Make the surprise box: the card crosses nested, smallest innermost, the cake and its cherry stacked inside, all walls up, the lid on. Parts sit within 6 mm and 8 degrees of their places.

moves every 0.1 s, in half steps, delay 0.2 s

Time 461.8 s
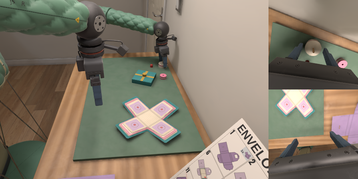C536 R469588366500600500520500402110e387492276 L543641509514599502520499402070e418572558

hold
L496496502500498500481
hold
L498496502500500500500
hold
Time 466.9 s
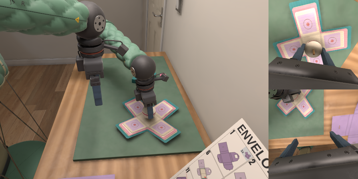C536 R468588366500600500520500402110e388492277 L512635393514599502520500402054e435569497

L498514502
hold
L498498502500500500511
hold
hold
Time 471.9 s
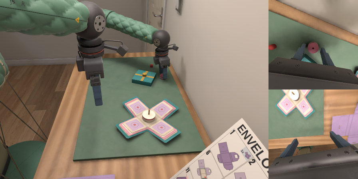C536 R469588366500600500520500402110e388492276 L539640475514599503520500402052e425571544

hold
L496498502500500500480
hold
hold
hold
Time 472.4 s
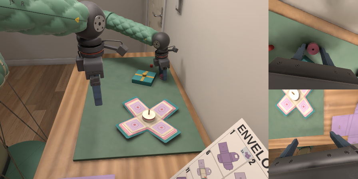C536 R468588366500600500520500402110e388492276 L539642475514599503520500402037e425572543

hold
L498496502500500500494
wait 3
L496478500
L496454500
L496422494
L492406482
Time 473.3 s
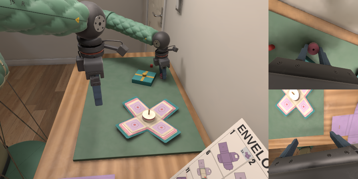C536 R469588366500600500520500402110e388492276 L539639475514599503520500402036e425570544

L481422450
L471450416
L464480397
L464492393
L460496391
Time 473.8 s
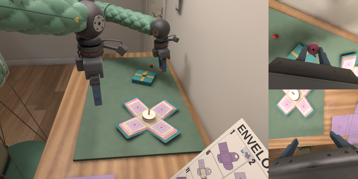C536 R468588366500600500520500402110e387492276 L535623463514599503520500402036e427562541

L460496391
L460496393
L462496391
L462496391
L462496389
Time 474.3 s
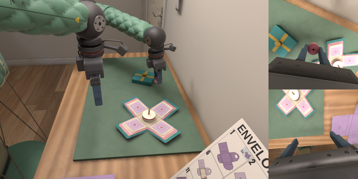C536 R468588366500600500520500402110e388492277 L526623434514599503520500402036e431562527

L460498391
L462496395
L462496395
L464498401
L475508430
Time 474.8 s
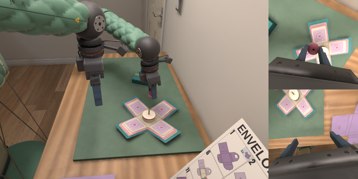C536 R468588366500600500520500402110e388492277 L516623403514599503520500402036e435561505

L485518464
L494514490
hold
hold
hold
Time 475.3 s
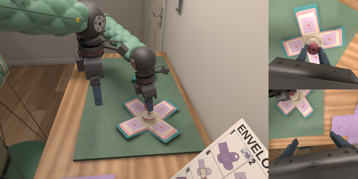C536 R469588366500600500520500402110e388491277 L512626393514599503520500402036e435563498

hold
hold
hold
hold
hold
hold
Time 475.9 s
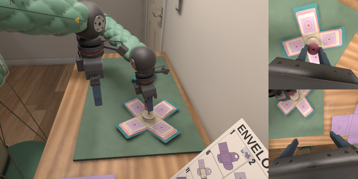C536 R468588366500600500520500402110e388492277 L512626393514599503520500402036e435563498

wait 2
L498502502
L500506502
L500506502
L498502502
L496500502
hold
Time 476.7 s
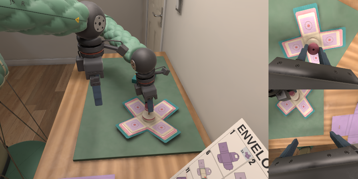C536 R468588366500600500520500402110e388492277 L513628393514599503520500402036e435564498

hold
hold
L498498502
L498504502
L498508502
L496508500
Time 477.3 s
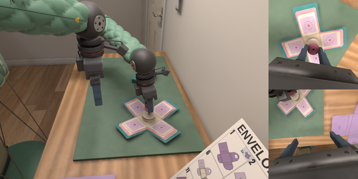C536 R468588366500600500520500402110e388492277 L513629393514599503520500402036e435564498

L496508500
L496510502e500526482
L498510502
L498512502
L498510502
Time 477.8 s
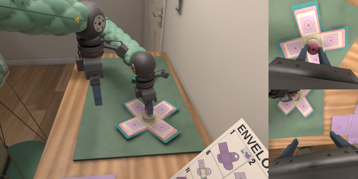C536 R468588366500600500520500402110e388492277 L513631393514599503520500402036e435566498

L498510502
L498510502
L498512502
L498512502
L498508502
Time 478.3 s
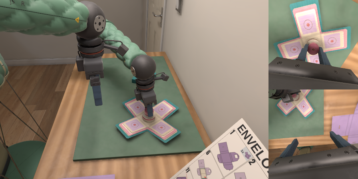C536 R468588366500600500520500402110e388492277 L513634393514599503520500402036e435568497

hold
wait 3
L496498502500500500510
hold
hold
hold
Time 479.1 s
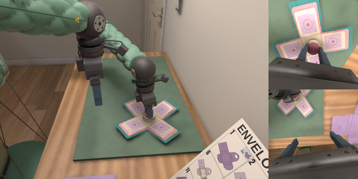C536 R468588366500600500520500402110e388492277 L513636393514599503520500402036e435569497

hold
hold
hold
L498476502
L498454506500500500486
L500432530
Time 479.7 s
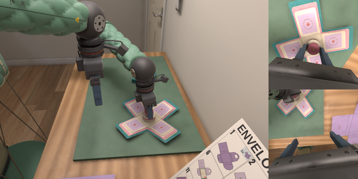C536 R468588366500600500520500402110e388492277 L513635393514599503520500402046e435569497

L503430560
L509450596
L512478624
L512496634
L512498636
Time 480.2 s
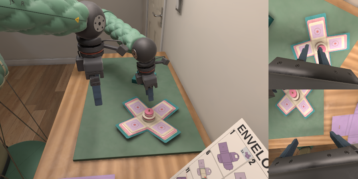C536 R468588366500600500521500402110e388492277 L514623408514599503520500402032e434562508

L512498634
L512496634
L512496636
L512496636
L512498636
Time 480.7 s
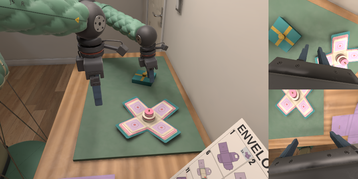C536 R468588366500600500520500402110e388492277 L518623446514599503520500402032e427561540

L512498634
L512498638
L512496636
L512496634
L512498630
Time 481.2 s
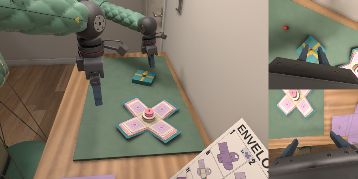C536 R468588366500600500520500402110e388492276 L522623477514599503520500402032e419562557

L510506620
L508516604
L503530562
L500536522
L498526502
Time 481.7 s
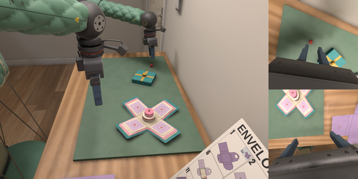C536 R468588366500600500520500402110e387492276 L525625507514599503520500402032e410563572

L498508500
hold
hold
hold
hold
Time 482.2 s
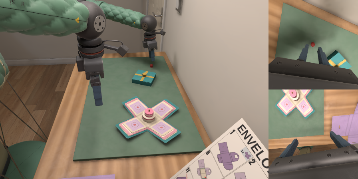C536 R468588366500600500520500402110e388492276 L525630508514599503520500402032e409566573

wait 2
L498512502
L498530502
L498546502
L498550500
L498540500
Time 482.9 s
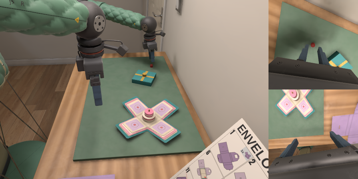C536 R468588366500600500520500402110e388492276 L525634508514599503520500402032e410568573

L498526500
L498512502
hold
hold
L498496500498500500481
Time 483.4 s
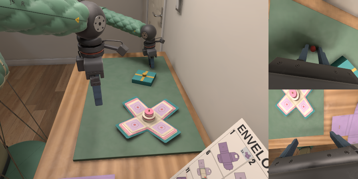C536 R468588366500600500520500402110e387492276 L525643508514599503520500402032e410572572

hold
L496498502500500500500
L496498502
hold
L498496500500500500495
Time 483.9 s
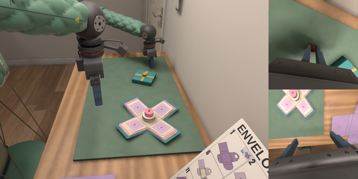C536 R468588366500600500520500402110e388492276 L525643508513599503520500402017e410572572

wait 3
L498478502
L498452500
L496420492
L494406478
L491422442
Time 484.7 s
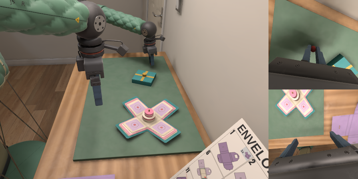C536 R468588366500600500520500402110e388492276 L525637508513599503520500402017e410570572

L487456408
L486482384
L486492380
L484498382
L482496382
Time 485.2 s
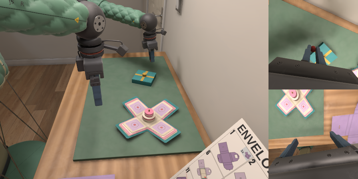C536 R469588366500600500520500402110e388492276 L523624484513599503520500402017e416563562

L482496382
L484496382
L484498380
L486498384
L484498384
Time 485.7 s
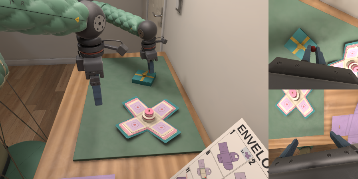C536 R468588366500600500520500402110e388492276 L519624456513599503520500402017e423563549

L484496384
L484496382
L484496382
L482496378
L484496382
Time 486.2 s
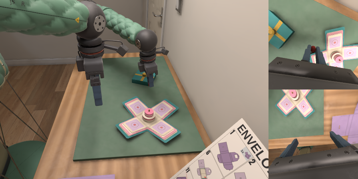C536 R468588366500600500520500402110e388492277 L516624423513599503520500402017e432563522

L486496388
L484498392
L489508428
L491518460
L496514488
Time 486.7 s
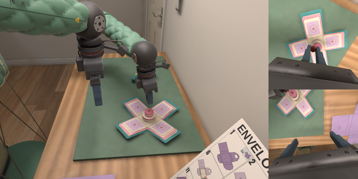C536 R468588366500600500520500402110e388492277 L513625395513599503520500402017e435563500

L498504498
hold
hold
hold
hold
